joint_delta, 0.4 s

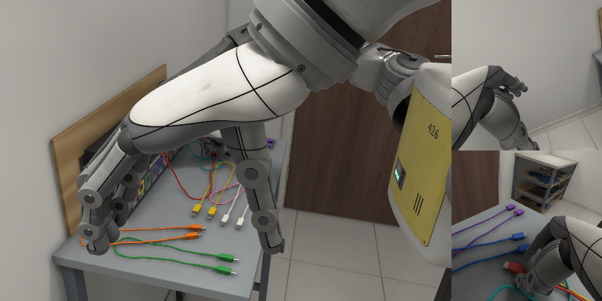R joints 89 62 -116 77 -75 98 25, 533 -443 28, 5 -38 -92, -99 -13 0, 14, tips 15 30 134, 16 71 135, 7 47 80, -11 44 71. L joints 100 109 -66 109 -77 82 -154, 463 403 396, 0 0 -100, -100 0 0, 104, tips 9 10 133, 25 -112 135, 6 -113 135, -11 -113 131. Torso joints 675. Base. Camera 423 642 585, 6 -89 -46, -100 -9 4

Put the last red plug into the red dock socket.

R487501501485500489490499t500500500i500500500m500500500r500500500 B500500500
